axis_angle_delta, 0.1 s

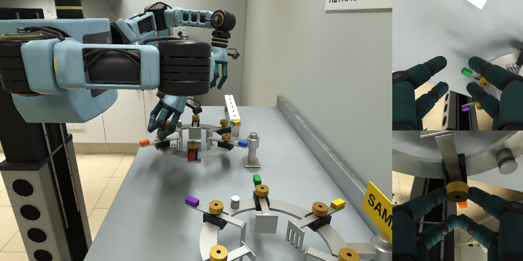R 245 11 140, -51 -22 -83, 36 -93 2, 18, tips 18 -17 130, 19 17 130, -19 5 126, -19 -5 126. L 415 291 214, -15 -8 -99, 45 -89 0, 24, tips 18 20 131, 19 -20 131, -19 -20 131, -19 20 131. Base. Camera 382 -721 452, -3 92 -39, 100 3 0

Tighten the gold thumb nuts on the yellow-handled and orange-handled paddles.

right position: -0.1 0.0 0.0; rotation: -0.30 0.85 0.44 0.1; gripper: 0.4; thumb: 0.0 2.1 -0.9; index: 0.0 -3.4 -2.0; middle: 0.0 -1.9 -1.2; ring: 0.0 1.9 -1.1
left position: 0.0 0.0 0.0; index: 0.0 0.0 0.0; middle: 0.0 0.0 0.0; ring: 0.0 -0.1 0.0
base: 0.0 0.0 0.0
